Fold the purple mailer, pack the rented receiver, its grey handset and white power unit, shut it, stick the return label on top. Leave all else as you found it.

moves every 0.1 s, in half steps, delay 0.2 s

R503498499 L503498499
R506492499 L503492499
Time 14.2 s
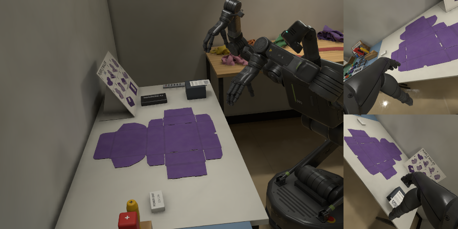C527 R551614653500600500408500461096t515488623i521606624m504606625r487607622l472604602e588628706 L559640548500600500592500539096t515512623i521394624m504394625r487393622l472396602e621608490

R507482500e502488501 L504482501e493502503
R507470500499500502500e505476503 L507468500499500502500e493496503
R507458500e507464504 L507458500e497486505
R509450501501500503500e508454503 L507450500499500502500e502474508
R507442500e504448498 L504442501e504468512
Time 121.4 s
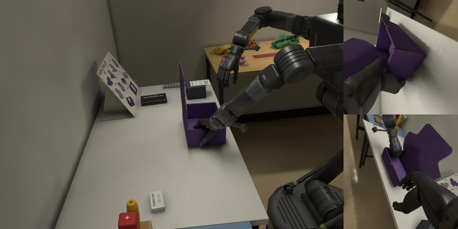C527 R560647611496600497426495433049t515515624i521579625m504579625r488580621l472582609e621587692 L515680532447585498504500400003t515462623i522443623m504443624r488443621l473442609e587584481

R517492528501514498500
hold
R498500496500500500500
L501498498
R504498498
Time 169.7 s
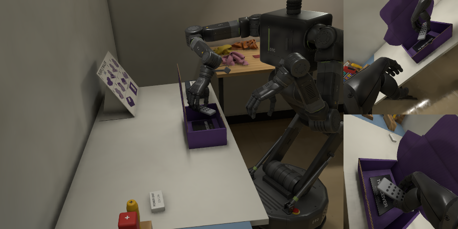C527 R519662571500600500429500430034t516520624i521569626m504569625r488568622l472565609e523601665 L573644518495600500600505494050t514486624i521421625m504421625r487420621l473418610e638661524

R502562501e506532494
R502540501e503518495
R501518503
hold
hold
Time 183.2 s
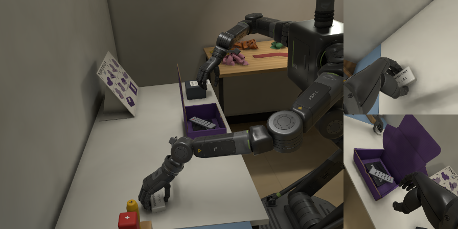C527 R534644600496600497415495448049t515515624i521579625m504578625r488579622l473581609e604592677 L469683453500600500599500514043t516483624i521424626m504424625r487425622l473423609e570621443

Lt502464488i499522495m500511498l500502500
Lm501512497l500504500
L501488498
L501470498t501465488m501511497r500505499
L503442502t501466489i500520496m500510498e503472481
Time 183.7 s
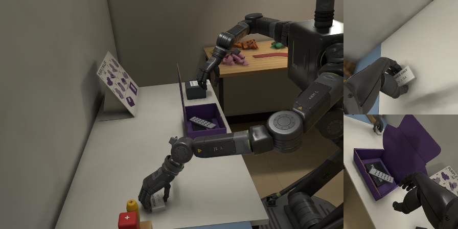C527 R534644600496600497415495448049t515515624i521579625m504578625r488579622l473581609e604592677 L469683453500600500599500514040t517479624i521424625m504424625r488425622l472426609e570621443

L509416504500502500500t500468490i500519496m500509498e508462470
L531412511500508500500t500470490i500518496e524464454
L558428522500516500500t500471491i500517496m500508498r501504499e542476441
L581446533500522500500t499473492e556482434
L595458538501526498500i500516496m500507498
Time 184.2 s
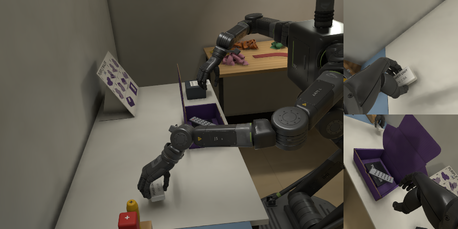C527 R534644600496600497415495448049t515515624i521579625m504578625r488579622l473581609e604592677 L471670453500600500599500513040t516480624i521425625m504425625r487425621l472427609e572615437

L602464542501528498500t499474493i500515497r500503500
L602464542501528498500
L602464542501528498500l501501500
L602462542501526498500
L602464542501528498500
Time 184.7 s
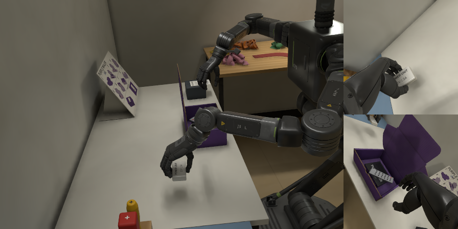C527 R534644600496600497415495448049t515515624i521579625m504578625r488579622l473581609e604592677 L495658463499600500600501490040t516480624i521425625m504425625r487425622l472427609e589610420

L601464544501528498500t500472492i499516497r500504499
L599464543501528498500e551472471
L601462544501526498500t500471491e550470473
L600462541501526498500
L600464541501528498500
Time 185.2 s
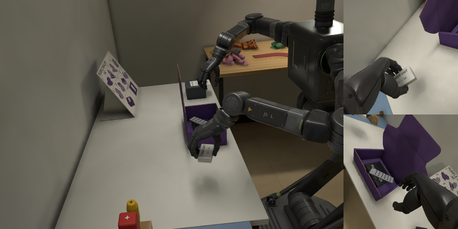C527 R534644600495600497415495448049t515515624i521579625m504578625r488579622l473581609e604592677 L519650473499600500595501468040t516480624i521425625m504425625r487425622l473427609e602604412

L579472534501522498500
L544484520501512498500
hold
Lm501508498r501504499l499500500
hold
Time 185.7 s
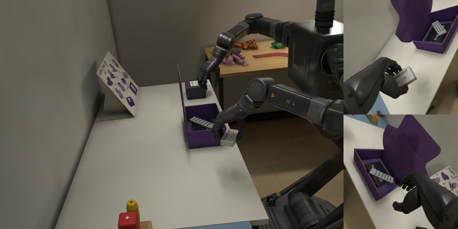C527 R534644600495600497415495448049t515515624i521579625m504578625r488579622l473581609e604592677 L537644481500600500589501453040t516480624i521425625m504425625r487425622l473427609e609601409

L500498500
hold
hold
L499500502t499472491l500501500
hold
hold
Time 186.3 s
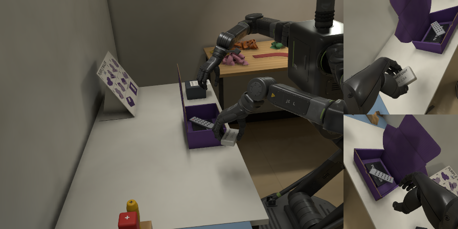C527 R534644600495600497415495448049t515515624i521579625m504578625r488579622l473581609e604592677 L537644481500600501588500453040t516480624i521425625m504425625r488425621l472426609e609601409

hold
L492504530500486500500
L481510560500470500500t499471491i500517496
L474512581500460500500
L471512582500458500500
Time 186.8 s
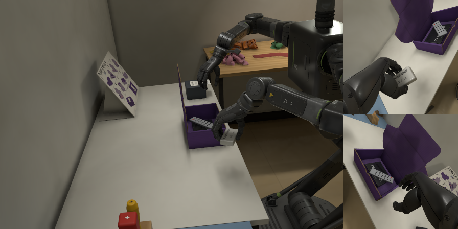C527 R534644600495600497415495448049t515515624i521579625m504578625r488579622l473581609e604592677 L536645484500600501591500458040t515480624i521425625m504425625r487425621l472426609e607602410

L473510583499458502500
L475510580499458502500e396532582
L478510579499458502500e404526589
L475512580500458500500e410526598
L475512580500458500500e420526605
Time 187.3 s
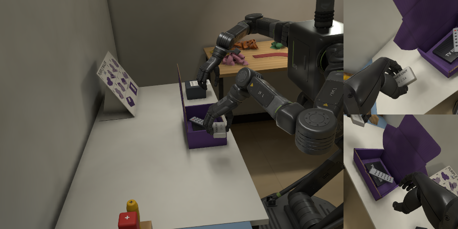C527 R534644600495600497415495448049t515515624i521579625m504578625r488579622l473581609e604592677 L530648504500600500600500492040t515480624i521425625m504425625r488425621l472426609e583611425

L475514580500458500500e428524611
L475510580500460500500e437518612
L477512581500460500500e443504613
L478512579500458500500e448484610
L476512578499458502500e453466608
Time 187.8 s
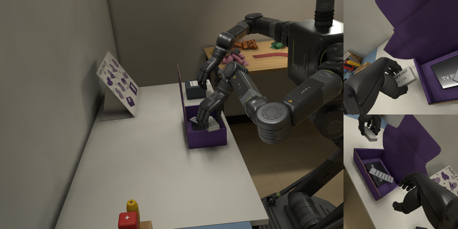C527 R534644601496600497415495448049t515515624i521579625m504578625r488579622l473581609e604592677 L523652526500600501595499530040t515480624i521425625m504425625r488425621l472426609e561617456

L477512576500460500500e461460609
L476510575500460500500t501471491l501502500e470458610
L476510578500458500500e478458615
L478508572499462502500e488462610
L486504549501474503500e496476574
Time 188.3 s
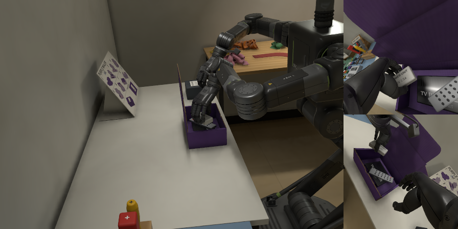C527 R534644601496600497415495448049t515515624i521579625m504578625r488579622l473581609e604592677 L516656545500600500579500562040t515480624i521425625m504425625r488425621l473426609e552608483

Le499490531
L501498498
hold
hold
Lt501470491l499501500
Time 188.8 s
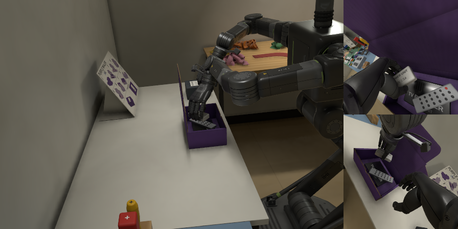C527 R534644601496600497415495448049t515515624i521579625m504578625r488579622l473581609e604592677 L514656551499600500571501570040t515480624i521425625m504425625r488425621l473426609e551605492

L503504499
L503532499e502506504
L501562498e506520506
L502580497e508534510
L502582497e509542508
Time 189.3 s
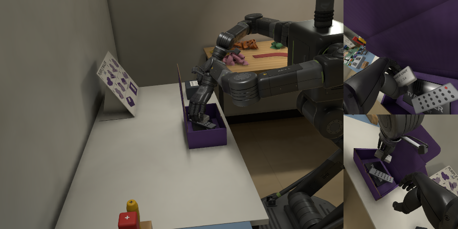C527 R534644601495600497415495448049t515515624i521579625m504578625r488579622l473581609e604592677 L514661551499600500571501570040t515480624i521425625m504425625r488425621l472426609e552606492

L502562497e507532507
L501540498
L503516499
Lt501471492i500516497l501502500
hold
